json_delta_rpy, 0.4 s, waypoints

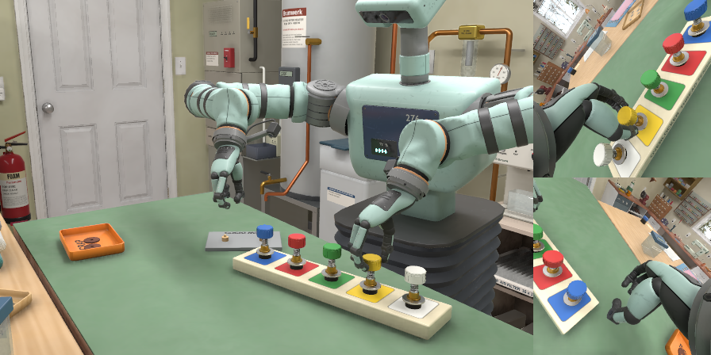R 535 -104 980, -5 17 -98, 96 29 0, 15, tips 14 20 91, 14 59 92, 5 37 62. L 496 172 940, -1 0 -100, -97 26 1, 33, tips 13 -16 104, 20 -62 105, 6 -62 105. Base. Camera 1191 576 1263, -72 -65 -23, -67 74 0

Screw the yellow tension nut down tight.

{"right": {"position": {"x": 0.3, "y": -0.5, "z": -0.2}, "rotation": {"roll": 0.1, "pitch": 0.0, "yaw": 0.0}, "thumb": {"thumb_x": 0.2, "thumb_y": -0.8, "thumb_z": 0.3}, "index": {"index_x": 0.0, "index_y": -0.3, "index_z": 0.0}, "middle": {"middle_x": 0.0, "middle_y": -0.2, "middle_z": -0.5}}, "left": {"position": {"x": 1.7, "y": -1.2, "z": 1.0}, "rotation": {"roll": 0.4, "pitch": -0.5, "yaw": 42.6}, "grip": 0.33, "thumb": {"thumb_x": 0.0, "thumb_y": -6.0, "thumb_z": 0.0}, "index": {"index_x": 0.0, "index_y": 5.0, "index_z": 0.0}, "middle": {"middle_x": 0.0, "middle_y": 5.0, "middle_z": 0.0}}, "base": {"forward": 0.1, "left": 0.1, "turn_left": 0.0}}
